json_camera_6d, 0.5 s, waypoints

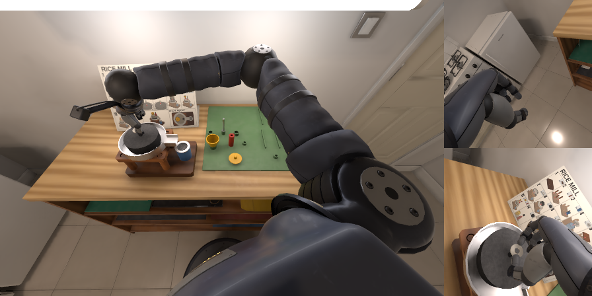R -296 -62 518, 0 62 78, -70 -56 44, 11, tips 18 28 107, 18 63 108, 6 44 64, -10 42 57, -22 41 52. L -555 333 186, 0 62 79, 88 37 -29, 10, tips 15 -29 124, 15 -64 126, 7 -44 74, -10 -40 66, -21 -40 60. Base. Head -34 52. Camera 552, 0 -62 -78
{"right": {"position": [-0.296, -0.062, 0.518], "rotation": [-0.715, 0.547, -0.435, -0.700, -0.559, 0.444], "gripper": 0.011, "thumb": [0.018, 0.028, 0.107], "index": [0.018, 0.063, 0.108], "middle": [0.006, 0.044, 0.064], "ring": [-0.010, 0.042, 0.057], "little": [-0.022, 0.041, 0.052]}, "left": {"position": [-0.555, 0.333, 0.186], "rotation": [0.467, -0.697, 0.544, 0.884, 0.365, -0.291], "gripper": 0.010, "thumb": [0.015, -0.029, 0.124], "index": [0.015, -0.064, 0.126], "middle": [0.007, -0.044, 0.074], "ring": [-0.010, -0.040, 0.066], "little": [-0.021, -0.040, 0.060]}, "base": [0.000, 0.000, 0.000], "head": [-0.589, 0.900]}

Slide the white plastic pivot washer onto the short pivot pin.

{"right": {"position": [-0.293, -0.058, 0.524], "rotation": [-0.715, 0.547, -0.436, -0.699, -0.559, 0.445], "gripper": 0.007, "thumb": [0.017, 0.030, 0.105], "index": [0.019, 0.058, 0.106], "middle": [0.006, 0.044, 0.064], "ring": [-0.010, 0.042, 0.057], "little": [-0.021, 0.041, 0.053]}, "left": {"position": [-0.555, 0.333, 0.186], "rotation": [0.467, -0.697, 0.544, 0.884, 0.365, -0.291], "gripper": 0.010, "thumb": [0.015, -0.029, 0.124], "index": [0.016, -0.064, 0.126], "middle": [0.007, -0.044, 0.074], "ring": [-0.010, -0.040, 0.066], "little": [-0.021, -0.040, 0.059]}, "base": [0.000, 0.000, 0.000], "head": [-0.589, 0.899]}
